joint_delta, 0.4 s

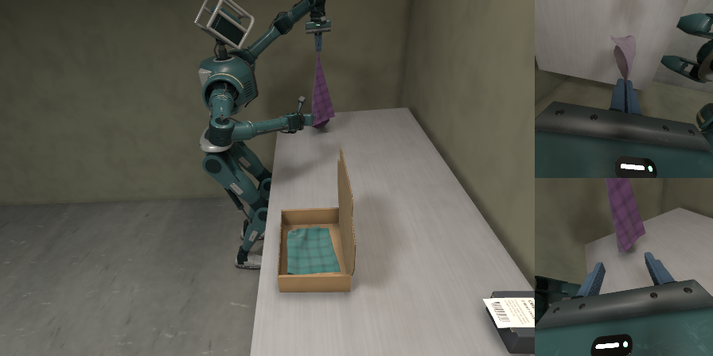R joints 68 84 -84 124 153 -32 -83, 389 -169 215, 27 91 -31, 96 -28 1, 70. L joints 123 17 -87 68 116 -113 -34, 466 84 443, 0 1 -100, -100 1 0, 2. Torso joints 386. Base. Camera 388 -1544 828, -12 82 -56, 99 7 -11

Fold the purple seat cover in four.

L500500500500500500499498 B500500500
